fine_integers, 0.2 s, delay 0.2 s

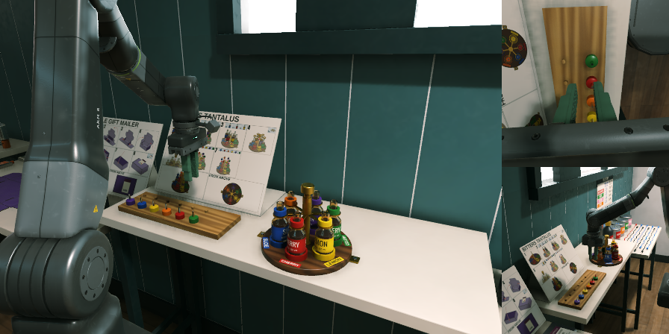R 524 137 151, 0 -1 -100, -100 -7 0, 20. Base. Camera -147 -441 494, 81 47 -35, 49 -87 -2
52415,13738,15149,22929,-21397,29,2040,0,0,0

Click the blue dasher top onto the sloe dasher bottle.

51548,23772,13071,22975,-21425,-46,2040,-21,7,0
